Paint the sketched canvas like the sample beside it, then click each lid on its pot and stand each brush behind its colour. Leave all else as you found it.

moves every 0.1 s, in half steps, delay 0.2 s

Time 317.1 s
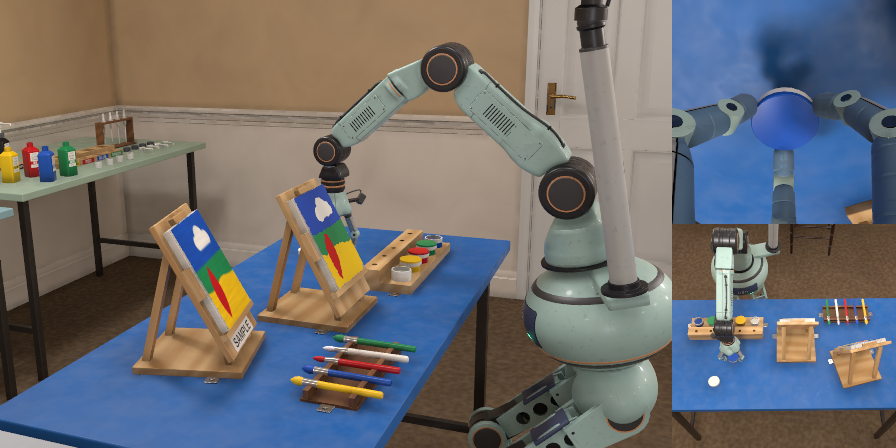C515 R496643724500600500514500401047t500469646i528516646m473516646e561532695

R583458534502498502500
R591464535
R593474535500498500500
R595488537
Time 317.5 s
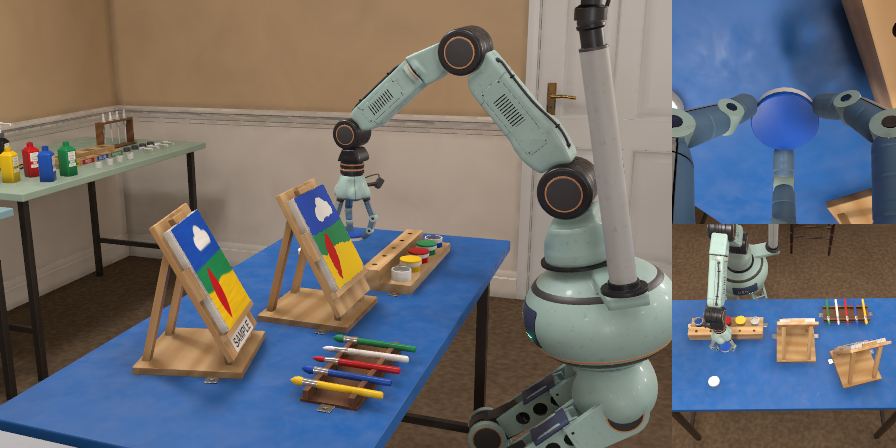C515 R512633730498600501515501401047t500469646i528516646m473516646e575520694

R597500537500498498500
R599510535498498496500
R597516531498500494500
R595516533
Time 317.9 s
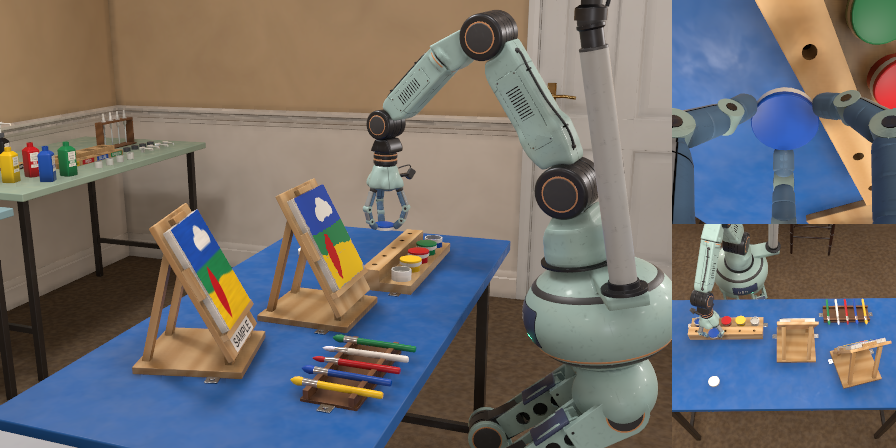C515 R532631738498600500516501401047t500469646i528516646m473516646e585514693

R591512533
R577506532500502498500
R557502524
R530500515502502500500
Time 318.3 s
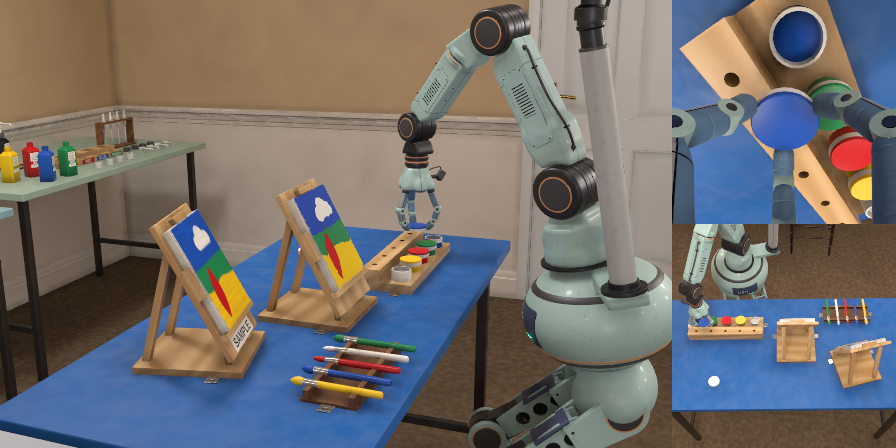C515 R551634745500600500516500401047t500469646i528516646m473516646e590512695

R510500506
hold
R500500500500500498500
hold
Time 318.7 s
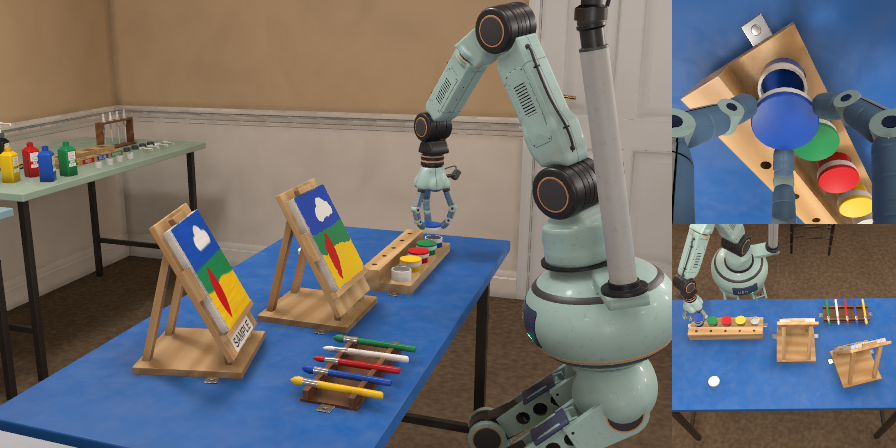C515 R559634748499600500515500401047t500469646i528516646m473516646e592511695

hold
R496516512496500486500
R495530522491500474500
R495534518489500474500
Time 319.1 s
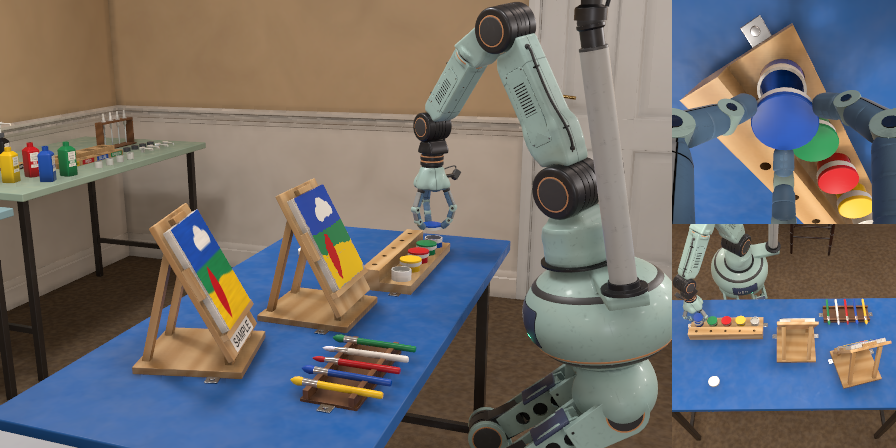C515 R559634748500600500515500401047t500469646i528516646m473516646e592512695

R498526506491500478500
R508514498
R512506496500500498500i490493496
R512504496504500514500
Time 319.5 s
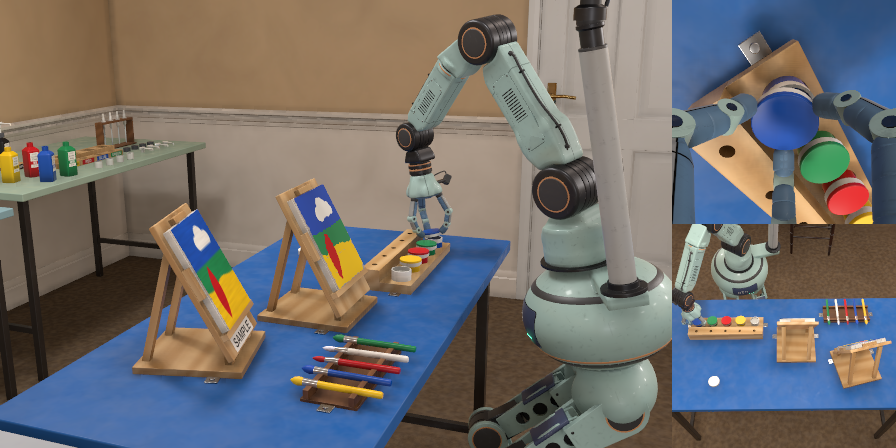C515 R558641751518598493514491401047t500469646i528516646m473516646e583519704

R508506496509500524500
R506504498511500526500
R502502498509500522500t500506498i492495497m508496497
R500502500504500514500t500502499i497498499m503499499
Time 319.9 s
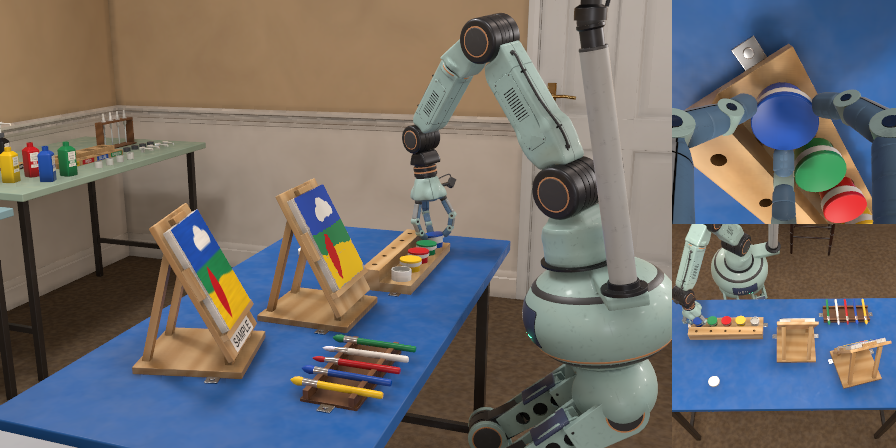C515 R560642750511599496514494401047t500469646i528516646m473516646e586517703

Rt500499500i501501500m499501500
Rt500497500i503502500m497502500
Rt500495500i504502500m495502500
Rt500494500i505503500m495503500
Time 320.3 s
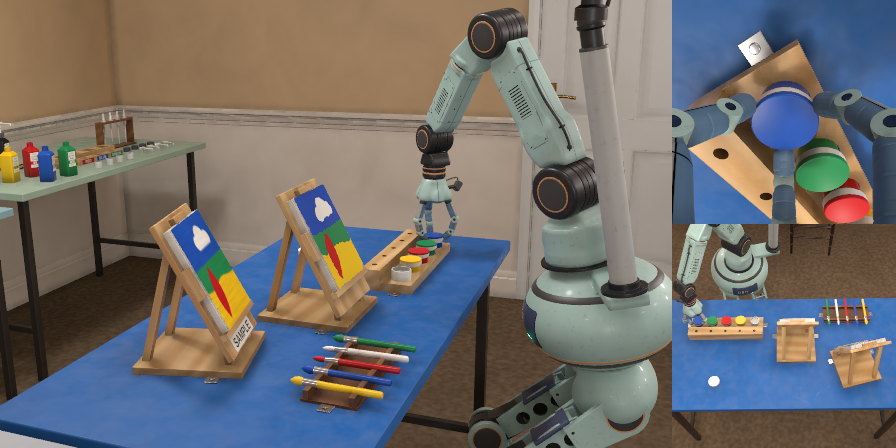C515 R560643750500600500515500401050t500468646i529517646m472516646e589515701

Ri503502500
hold
R500496500
R500478500
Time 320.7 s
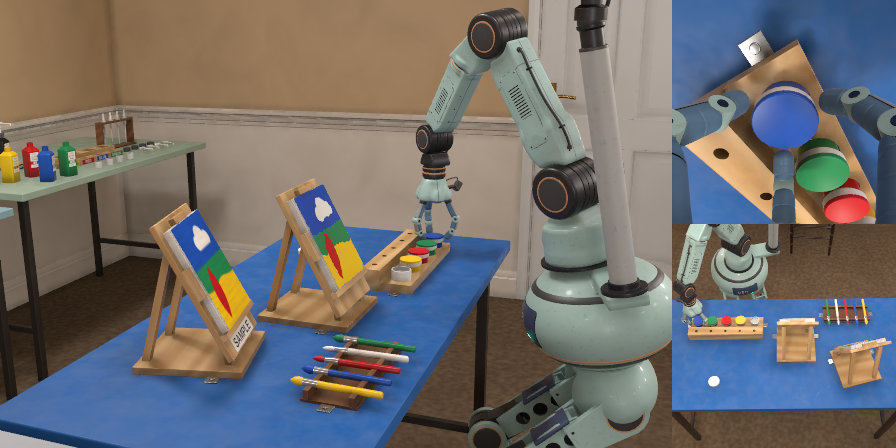C515 R560642750500600500515500401060t500462646i533519646m467519646e589515701

R500462498
R502468498
R502484500
hold
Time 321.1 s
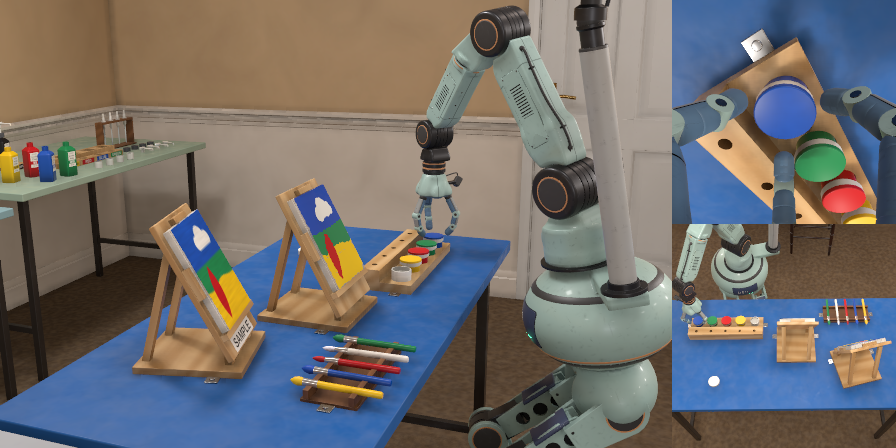C515 R560638750500600500515500401062t500461646i534519646m466519646e591513698

hold
Rt500505500i495497500m504497500
Rt500512500i490494500m510494500
Ri490494500
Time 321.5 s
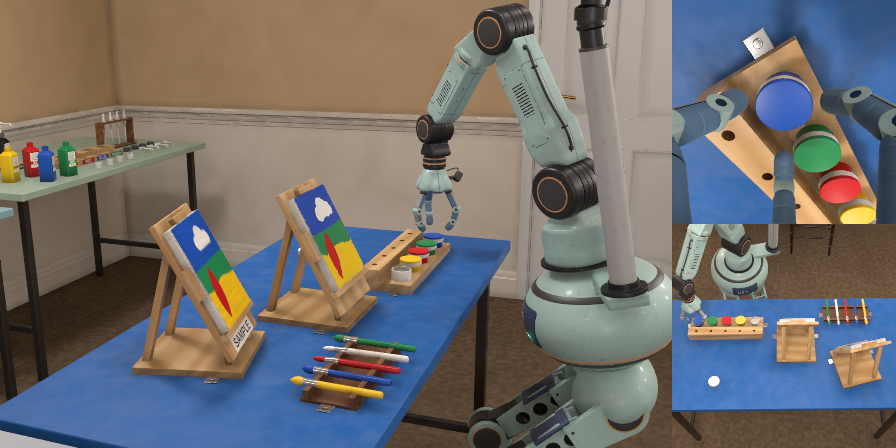C515 R560636750500600500515500401062t500461646i534519646m466519646e591512697

Rt500512500i490494500m510495500
Rt500512500i490494500m510495500
Rt500512500i490494500m510495500
Rt500512500i489494500m510494500
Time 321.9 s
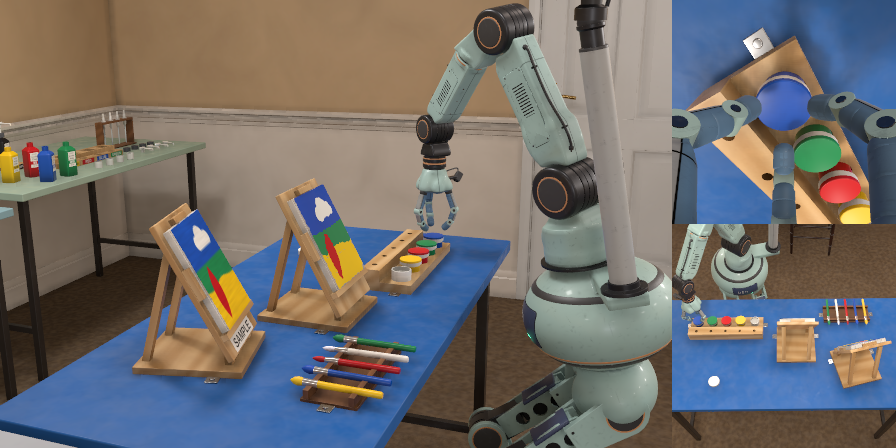C515 R560636750500600500515500401039t500474646i524514647m476514646e591512697

Rt500505500i495497500m509494500
Rt500505500i495497500m504497500
Rt500502500i496498500m504497500
Rt500504499i495497498m503498498
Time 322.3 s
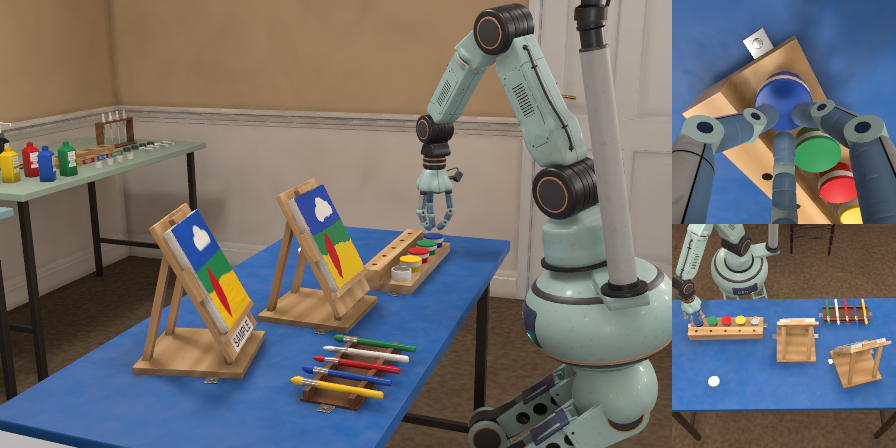C515 R560636750500600500515500401013t500487647i513507647m487508647e591512697

Rt500501500i499499499m501500500
Ri499500500m501500500
hold
R498502500
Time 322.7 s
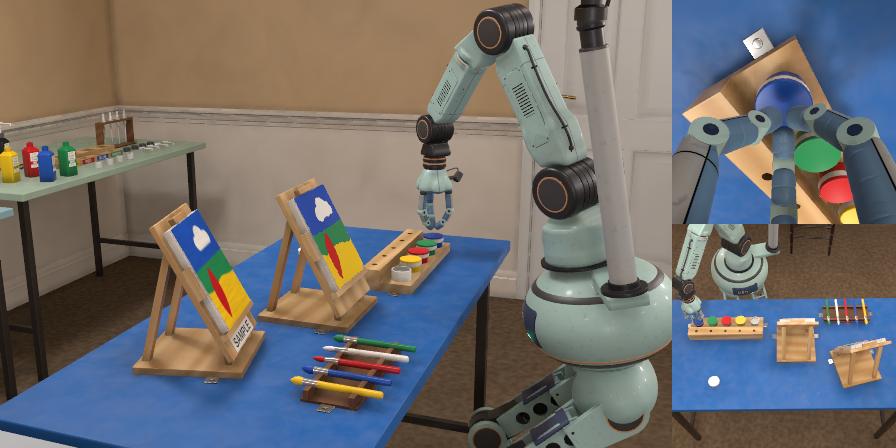C515 R560636750500600500515500401005t500490647i509505646m490506646e591512697

hold
R500502500
R500502500
R500504500
hold
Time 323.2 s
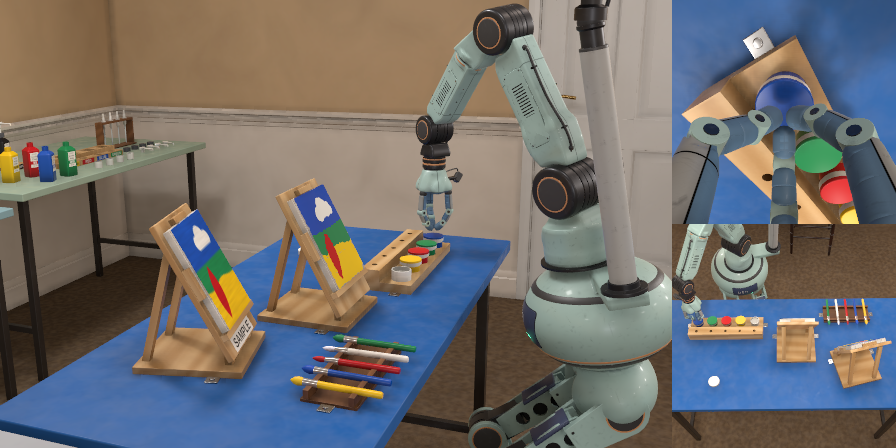C515 R560637750500600500515500401005t500490647i509505647m491506646e591513698

R500502500
R500502500
hold
hold
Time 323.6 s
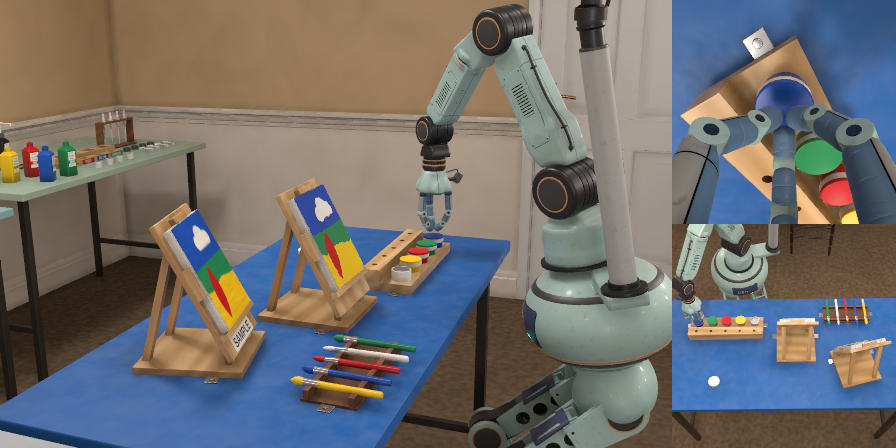C515 R560637750500600500515500401005t500490647i509505647m491506646e591513698

hold
R502512500
R502522500
R502522500
R500518500
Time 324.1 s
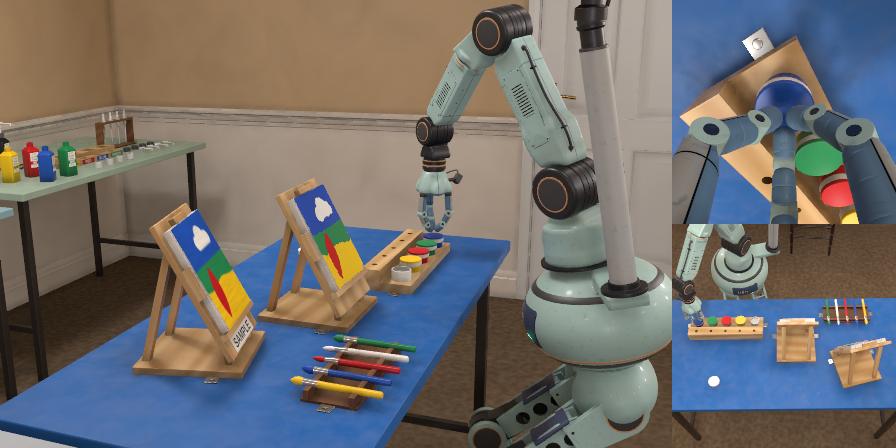C515 R560638750500600500515500401005t500490647i509505647m491506646e591513698

R500522500
R500528500t500499500
hold
Ri501499501m500499501
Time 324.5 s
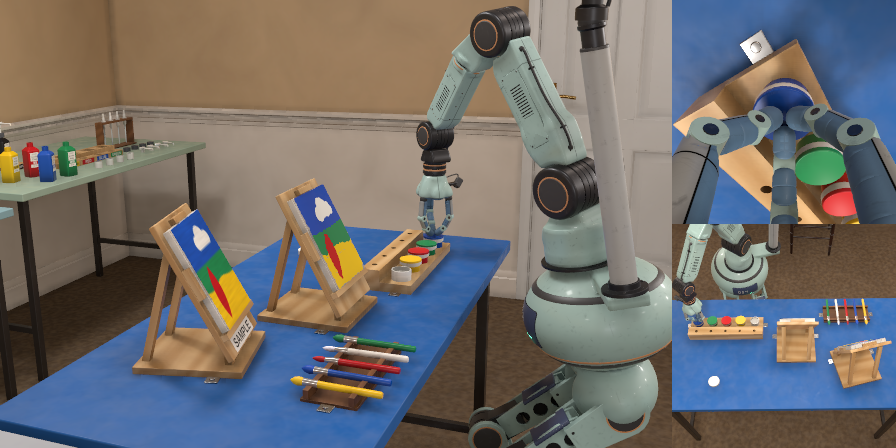C515 R560641750500600500515500401005t500490646i509506646m491506646e589514700

Rt500501500i499498499m502499499
Rt500504498i495496497m505496497
Rt500507497i491494495m509494495
R500524496
R502524494
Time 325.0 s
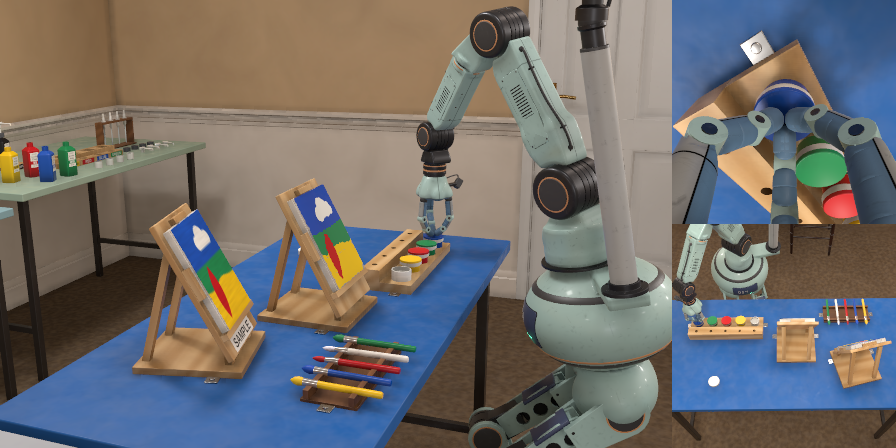C515 R560641751499600501515501401000t500492644i507505644m493505644e589514700

R502524494498500498500
hold
hold
R502492494t500504499i494496497m506496497
